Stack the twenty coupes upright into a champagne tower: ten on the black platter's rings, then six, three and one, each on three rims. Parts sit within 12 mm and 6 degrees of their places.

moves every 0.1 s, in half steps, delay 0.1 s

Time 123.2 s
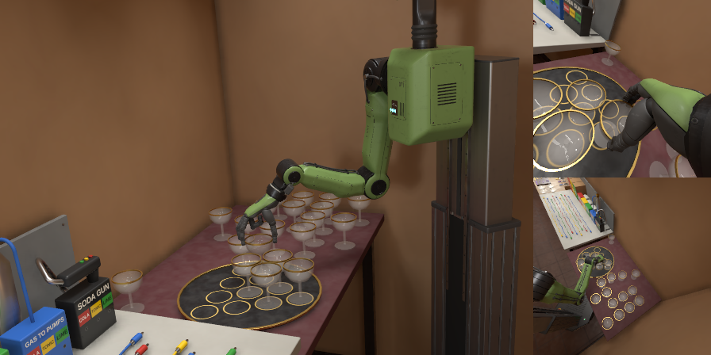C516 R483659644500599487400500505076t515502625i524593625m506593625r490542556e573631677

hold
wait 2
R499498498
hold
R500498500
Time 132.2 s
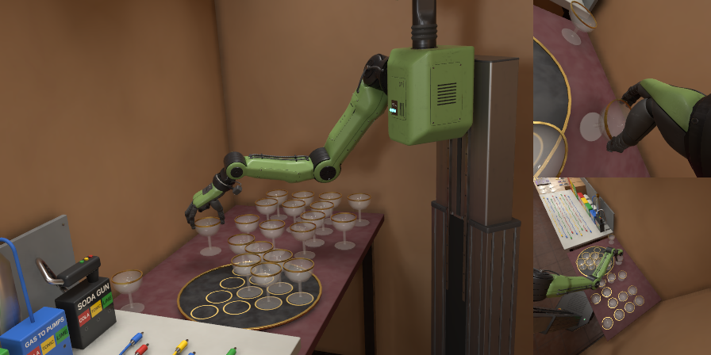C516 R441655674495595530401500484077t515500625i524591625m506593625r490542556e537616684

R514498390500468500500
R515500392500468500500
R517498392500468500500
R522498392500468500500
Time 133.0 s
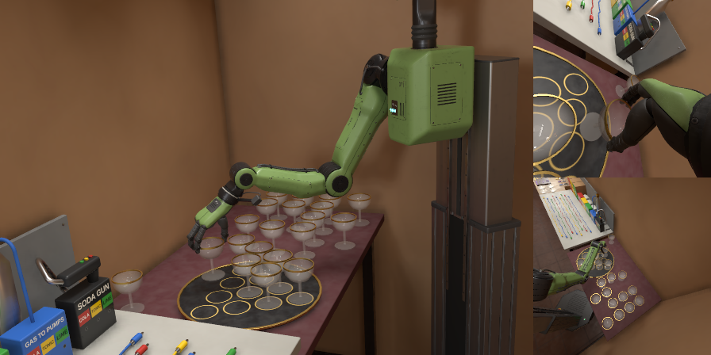C516 R448655629481595524420500440077t515500625i524591625m506593625r490542556e542621659

R517518444499484498500
R510522470500492500500
R504520488500496500500
R503514498
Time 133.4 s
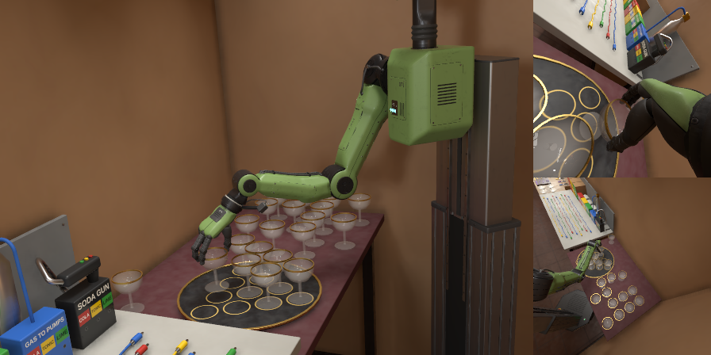C516 R451658619479595522426500432077t515500625i524591625m506593625r490542556e545621652

R502504499
hold
hold
R501506497
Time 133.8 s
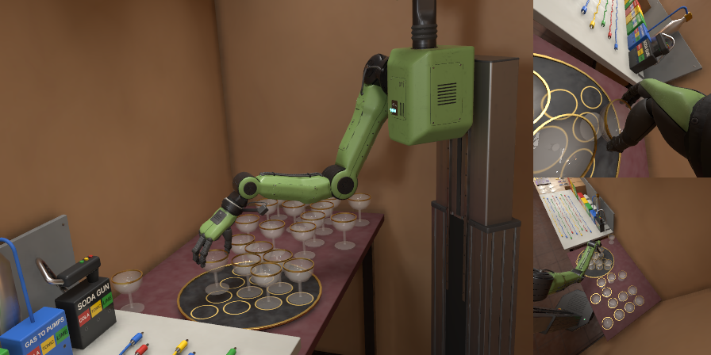C516 R452659619480595522427500432077t515500625i524591625m506593625r490542556e545621651

R502512496501498502500
R502518499
R502520499
R500516500
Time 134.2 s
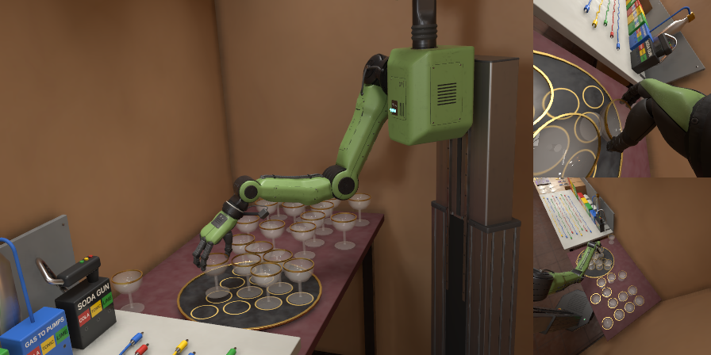C516 R452662618479595522427500431077t515500625i524591625m506593625r490542556e545622651

R500510500
R500506500
R502506499t500513501i500494501m500493500r500501500
Rt500504500i500498500m500498500r500501500
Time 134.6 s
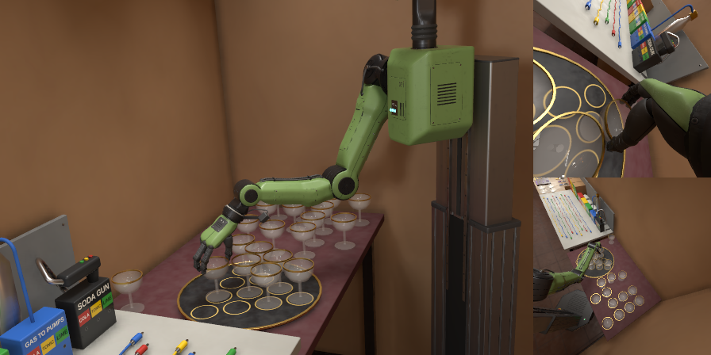C516 R451665618479595522427500431077t515500625i524591625m506593625r490542556e546622651

R502502499t500499500i500501500m500501500r500499500
Rt500498500i500502500m500502500r500499500
R500500500t500497500i500503500m500503500
Rt500497500i500504500m500504500
hold
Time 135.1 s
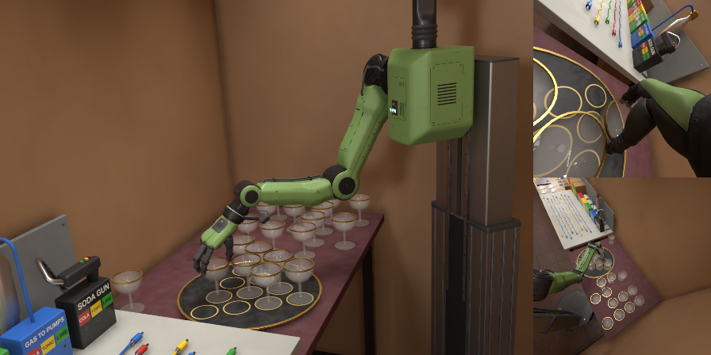C516 R452665618479595522427500431083t515497624i524594626m506595625r490542556e546622651

Rt500499500i499504500m500503500r500499504
R500492500r500498506
R500482500r500498506
R501464502r500499506
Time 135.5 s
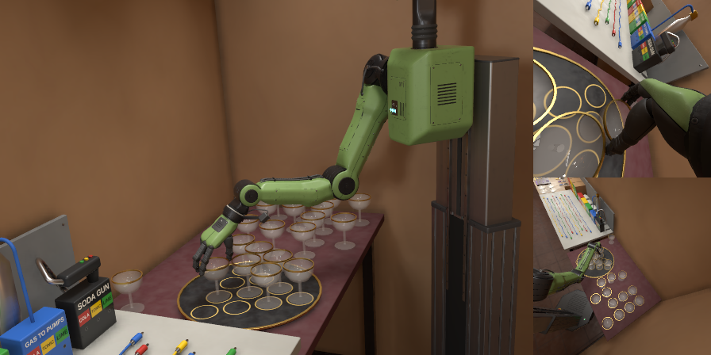C516 R452664618479595522427500431089t515495624i524599626m506599625r490540560e546622651

R501450506t500498500i500502500m500502500
R506440520499506498500
R513442539498514497500m500502500r500501502
R518460562495524496500
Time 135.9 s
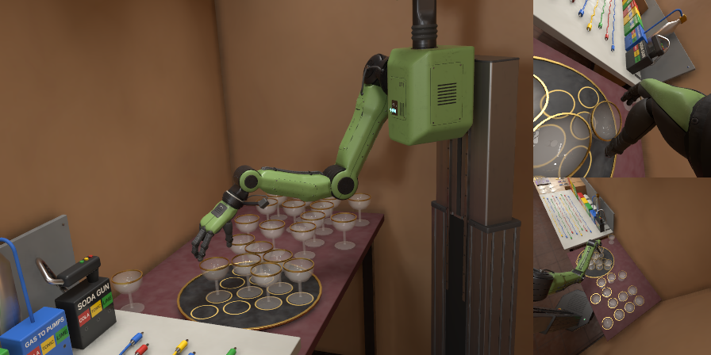C516 R453653621480595523425500434093t515493624i524601625m506600625r490540565e545622652

R521482579494532494500r500500501
R523502585492536495500
R523514585493536497500
R523520582493536497500
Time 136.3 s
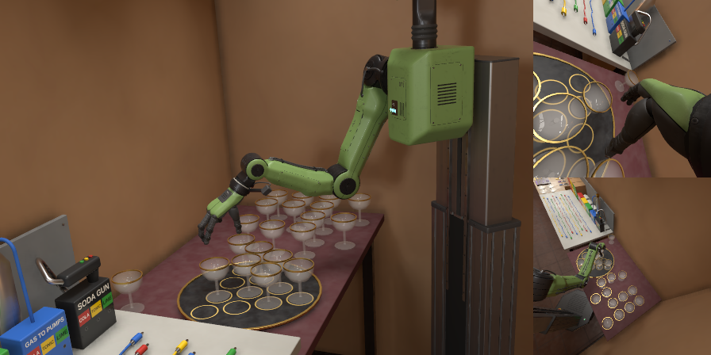C516 R458651638488597521412500453093t515493624i524601626m506601625r490540566e548624662

R522520581493536497500
R522520576493536497500
R520518570493532497500
R513512551497524499500
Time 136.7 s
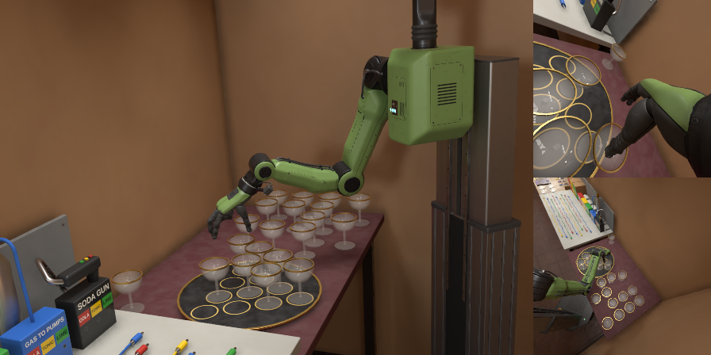C516 R463655654496598518402500478093t515493624i524601626m506601625r490540566e554626676

R509506532499514498500
R505502516500506500500
R500500504
hold
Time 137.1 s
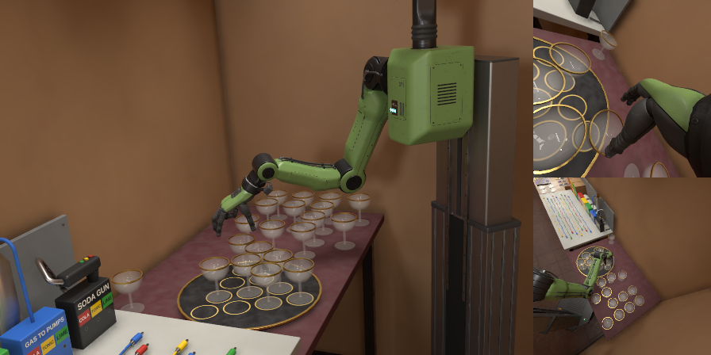C516 R465656660498599517401500487093t515493624i524601626m506601625r490540566e556626682

hold
B500500499
B496500493
B490500482
B482500470
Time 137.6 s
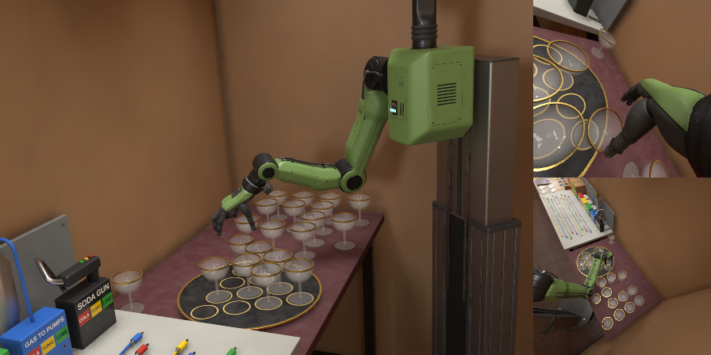C516 R466656663498598517401500489093t515493624i524601626m506601625r490540566e557626683

R505498504 B475501460
R505498504 B469501450
B465502442
R503498501 B461502435
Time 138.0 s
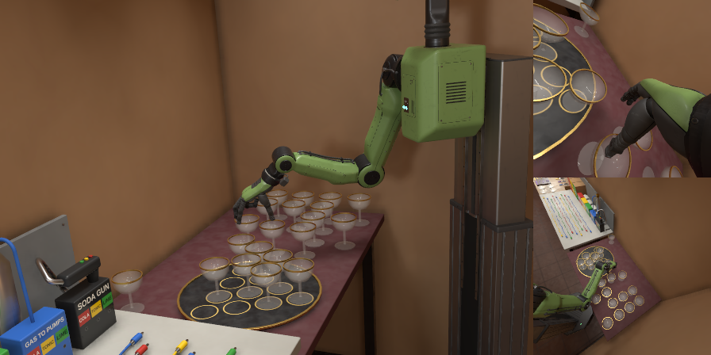C516 R483656686500598517400500503093t515493624i524601626m506601625r490540566e573626692

B458502429
R503498501500500500500 B456503425
B455503422
B456503425
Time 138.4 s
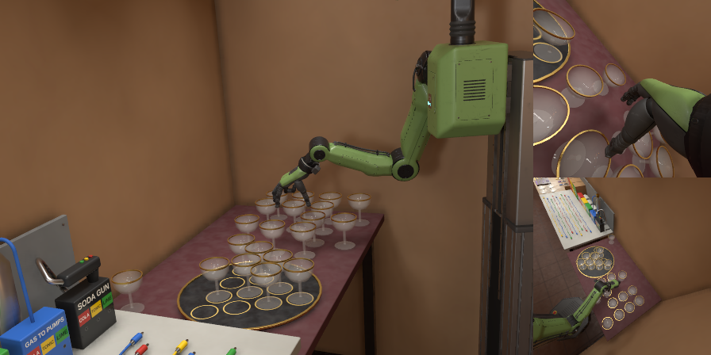C516 R516656718504598517403500525093t515493624i524601626m506601625r490540566e605626704

B459503430
B462502435
B467502443
R497500499 B472502452
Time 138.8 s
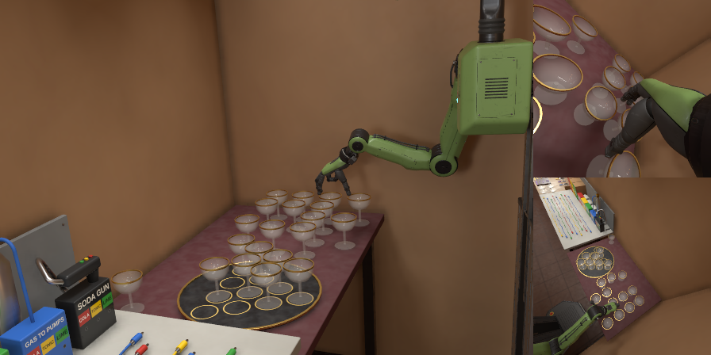C516 R553656740507598516410500544093t515493624i524601626m506601625r490540566e638626708

R497500499 B478501463
B485501476
B493501486
R494502499
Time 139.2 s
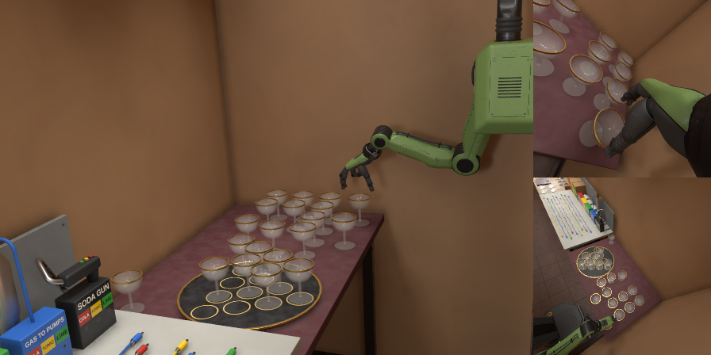C516 R573656747509598515415500553093t515493624i524601626m506601625r490540566e656626707

hold
hold
hold
hold
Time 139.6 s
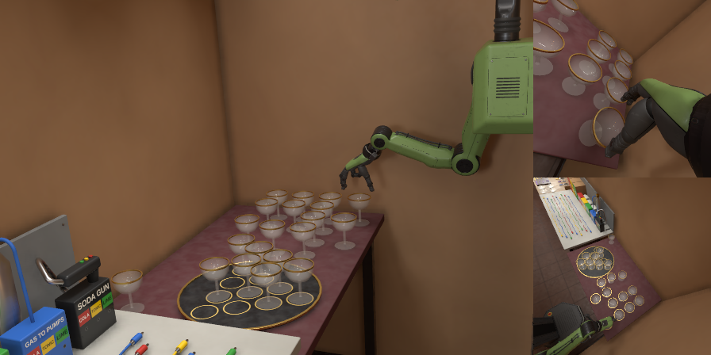C516 R572656747509598515415500553093t515493624i524601626m506601625r490540566e657626707

hold
hold
R500502500 B500500500
R501510502
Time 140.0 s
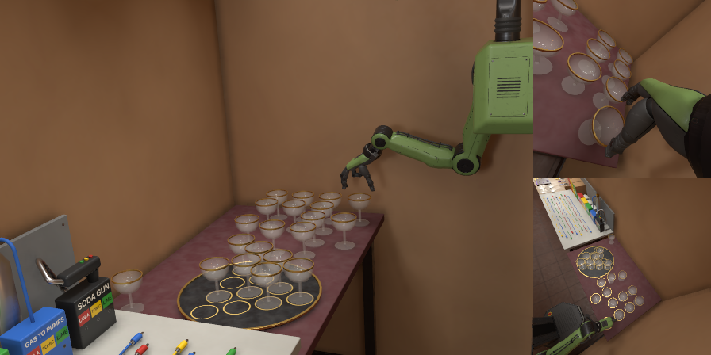C516 R572656747509598515415500553093t515493624i524601626m506601625r490540566e657626707

R501518502
R501524502500498500500
R502526499
R501526497500498500500
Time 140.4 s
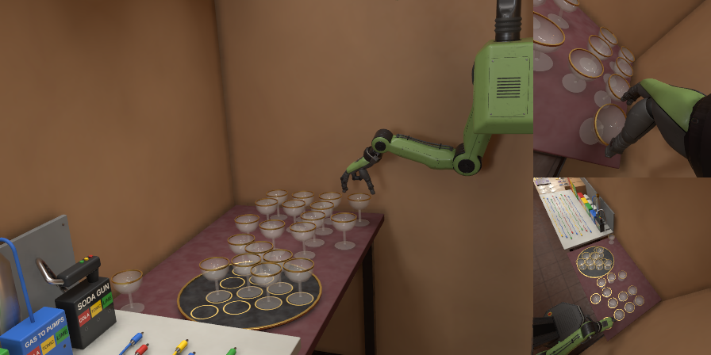C516 R573660748509598515415500552093t515493624i524601626m506601625r490540566e658626706

R500526500500498500500t500504500i500496500m500496500
R500522500500498500500t500512500i500488500m500488500
R500518500500498500500m500488500
R500514500t500505500i500497500m500499500
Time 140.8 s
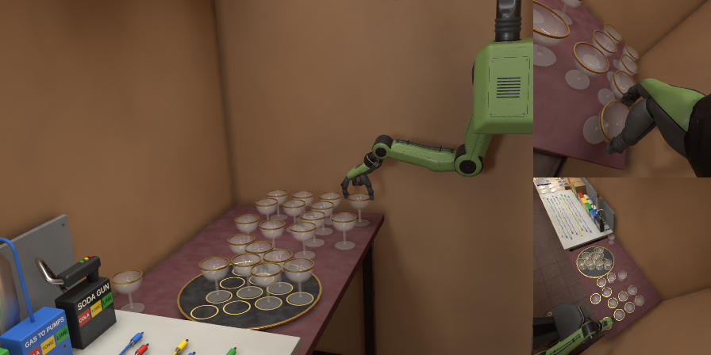C516 R573665748509599515414500551080t515499625i523593626m506595625r490540566e659627705

R500510500t501505501i500502500m500500501r500500499
R500506500t501512502i500499501m500497500r500500497
Rt501516502i499495501m500492500
Rt501514501i499493501r500500497
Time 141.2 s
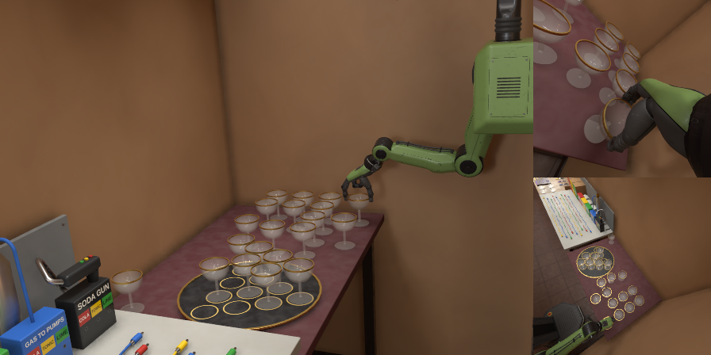C516 R573667748509599515414500551078t515501625i524594626m506595626r490540564e659627705

Rt501515500i499490500m500490499r500500497
Rr500500497
R500494500r500500497
R500486500t500516501i500493501r500500497
R502472496
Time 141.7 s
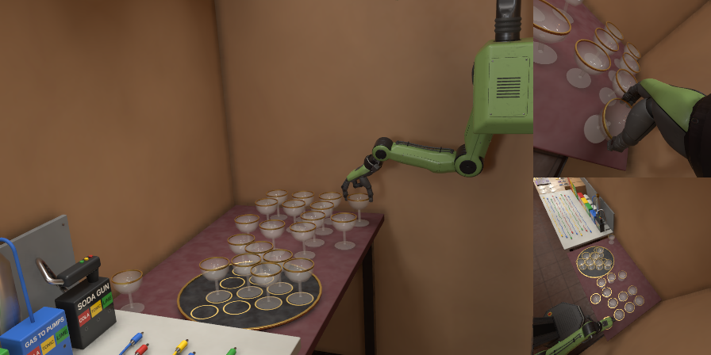C516 R573667748509599515414500551076t515502625i523592625m506593625r490540560e659627705

R505458490r500501498
R515448472500498500500
R525440454500496500500
R533436439500492500500t500516500r500501498
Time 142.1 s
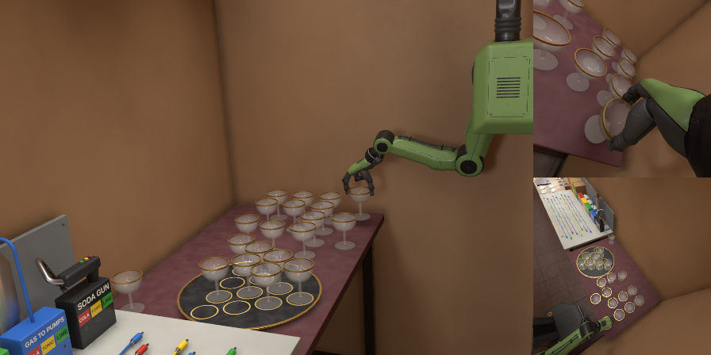C516 R574659745509598515414500551077t515502625i524593626m506593625r490541558e660627705

R536434433500490500500
R536436433499488498500
R532438435499486498500i499492501r499501499
R530446443499488498500
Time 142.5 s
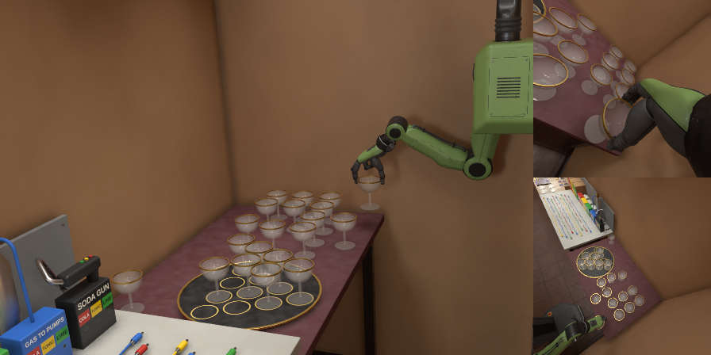C516 R582645732507598516410500544076t515502625i524593626m506593625r490542556e665629700

R525456454500490500500
R518470468500492500500
R509482480499494498500
R503492489
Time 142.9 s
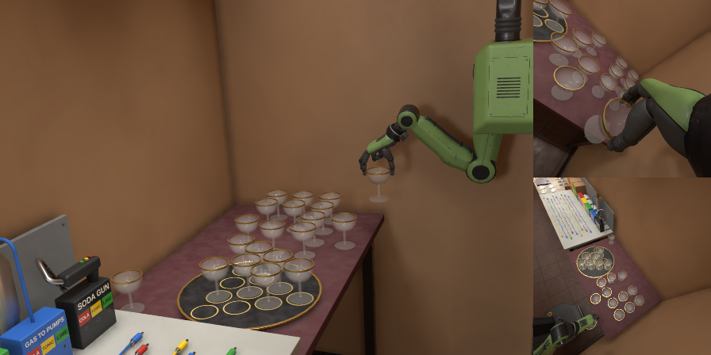C516 R587635722506598517407499537076t515502625i524593626m506593625r489543555e665630695

hold
hold
hold
hold
B503500505
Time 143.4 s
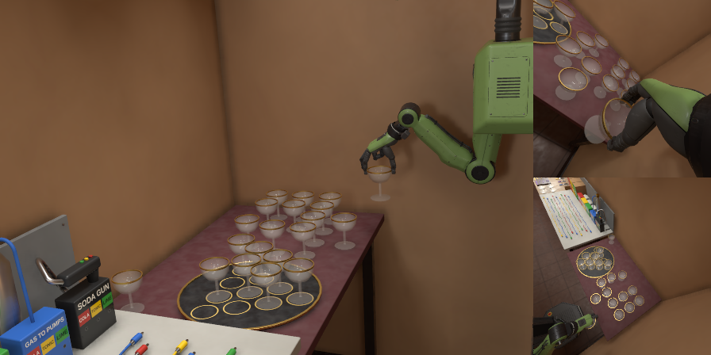C516 R588634721507598516407500536076t515502625i524593626m506593625r489543555e664630694

B508500514
B515500524
B521501532
B526501541
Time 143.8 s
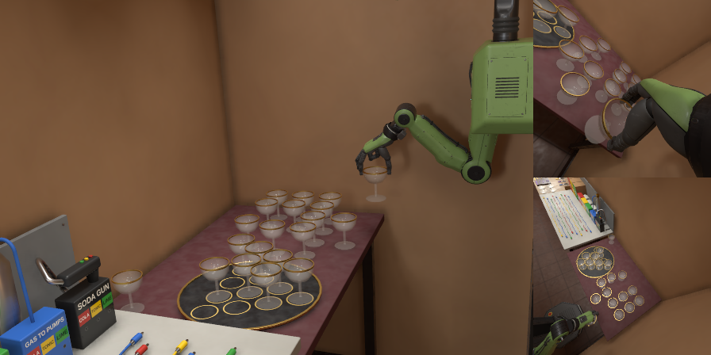C516 R582634718506599516405500532076t515502625i524593626m506593625r489543555e659630695

R496500500 B530501548
B535502555
B539502563
R496500498 B543502569
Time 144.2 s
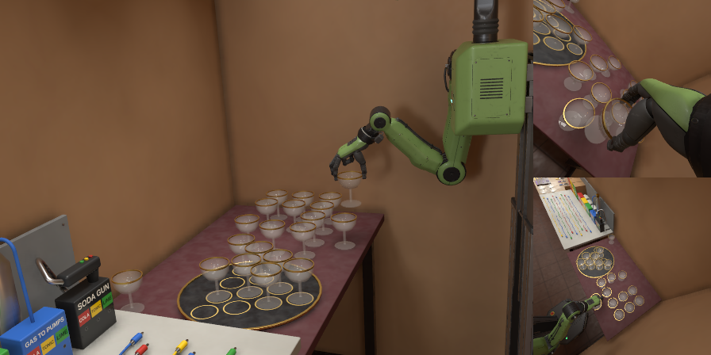C516 R557634708503599517402500518076t515502625i524593626m506593625r489543555e637630696

B545503574
B547503579
B549504580
B549504580
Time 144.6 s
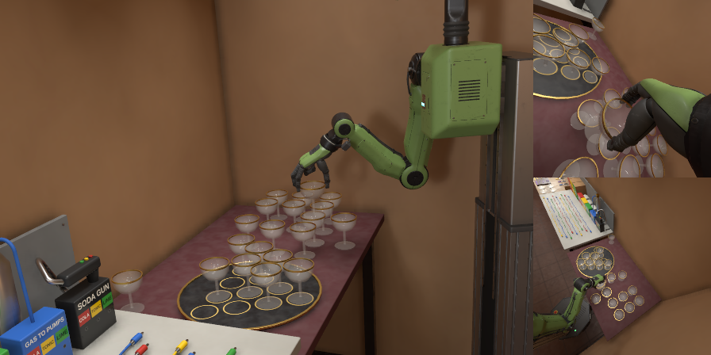C516 R523634686500599517400500496076t515502625i524593626m506593625r489543555e604630692

B549504579
B548504577
B546503575
B544503572
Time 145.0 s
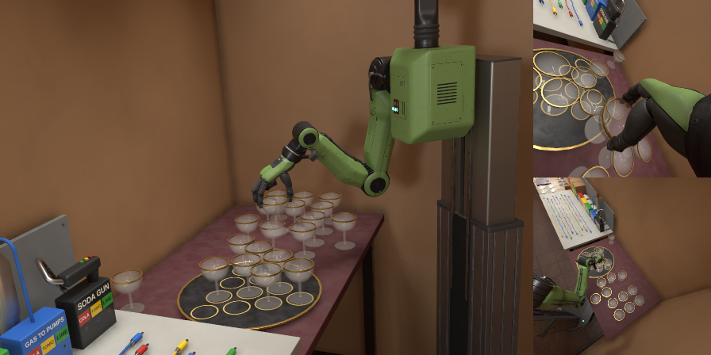C516 R494634654496599517404501472076t515502625i524593626m506593625r489543555e571630680

B541503567
B537503562
B532502553
B528502544
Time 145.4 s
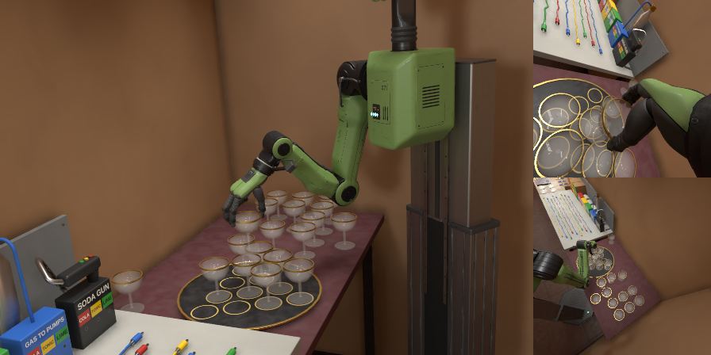C516 R475634622492599515412501452076t515502625i524593626m506593625r489543555e545630663

B523502536
R504498502 B517501528
B511501517
B505501509
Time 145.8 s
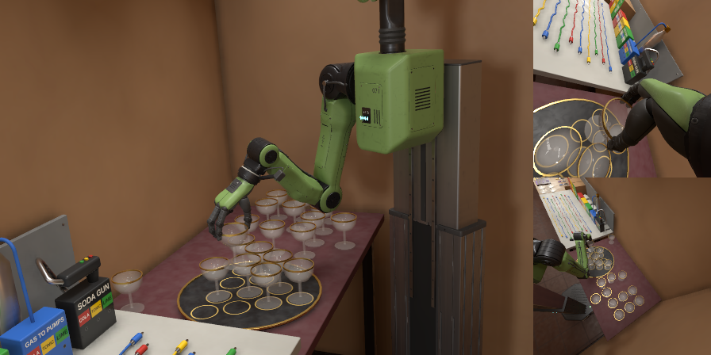C516 R468634602491598515418501443076t515502625i524593626m506593625r489543555e533630651

Rt499516500m501491499
R502498503
hold
hold
